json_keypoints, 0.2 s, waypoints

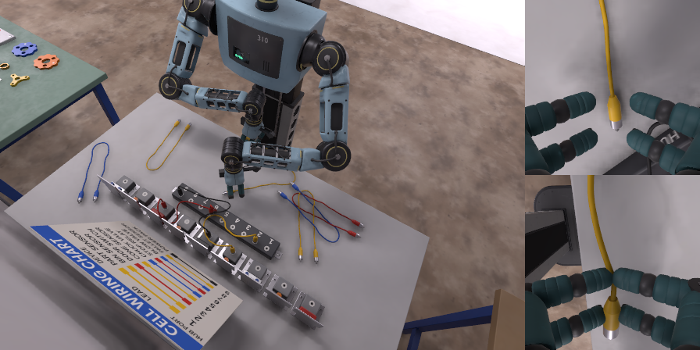R 189 57 44, 0 0 -100, 100 -1 0, 0, tips 19 -7 108, 19 8 108, -19 12 108, -19 -13 107. L 389 107 33, 0 0 -100, 74 67 -1, 25, tips 19 21 109, 19 -20 109, -19 -21 109, -19 20 109. Base. Camera 807 419 930, -49 -24 -84, -52 85 6
{"right": {"points": [188.9, 56.2, 164.3, 179.4, 56.8, 44.2, 199.4, 56.6, 44.3], "thumb": [18.6, -6.9, 107.8], "index": [18.6, 7.7, 107.6], "middle": [-18.6, 11.5, 107.8], "ring": [-18.6, -12.8, 107.1]}, "left": {"points": [389.5, 107.7, 152.9, 405.5, 122.3, 32.7, 372.3, 92.3, 33.0], "thumb": [18.6, 20.6, 109.1], "index": [18.6, -20.4, 109.0], "middle": [-18.6, -20.5, 108.8], "ring": [-18.6, 20.4, 108.9]}, "base": [0.0, 0.0, 0.000]}

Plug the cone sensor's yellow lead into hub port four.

{"right": {"points": [189.0, 56.2, 164.3, 179.2, 56.8, 44.2, 199.7, 56.6, 44.3], "thumb": [18.6, 2.6, 100.8], "index": [18.6, -7.0, 95.3], "middle": [-18.6, -3.5, 96.1], "ring": [-18.6, 1.0, 96.8]}, "left": {"points": [387.3, 108.2, 125.5, 401.6, 124.6, 5.3, 372.0, 90.9, 5.6], "thumb": [18.6, 20.2, 108.6], "index": [18.6, -20.6, 109.1], "middle": [-18.6, -20.0, 108.1], "ring": [-18.6, 20.6, 109.0]}, "base": [0.0, 0.1, 0.000]}
